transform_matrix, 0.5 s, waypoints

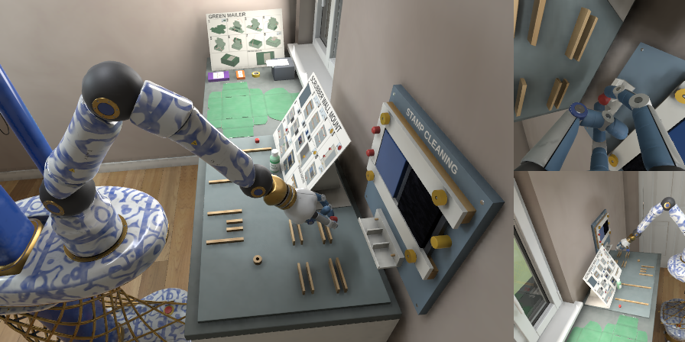R 669 -37 140, 72 4 -70, 70 -3 72, 26, tips 0 28 102, 16 8 149, -16 9 149. Base. Camera 470 -552 801, 3 74 -67, 100 -8 -4
matrix: -0.014 0.696 0.717 0.669 0.999 -0.025 0.044 -0.037 0.049 0.717 -0.695 0.140; gripper: 0.026; thumb: 0.000 0.028 0.102; index: 0.016 0.008 0.149; middle: -0.016 0.009 0.149
base: 0.000 0.000 0.000

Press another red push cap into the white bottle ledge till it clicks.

matrix: -0.006 0.435 0.901 0.758 1.000 0.003 0.005 -0.037 0.000 0.901 -0.435 0.122; gripper: 0.024; thumb: 0.000 0.028 0.101; index: 0.014 0.008 0.148; middle: -0.013 0.009 0.148
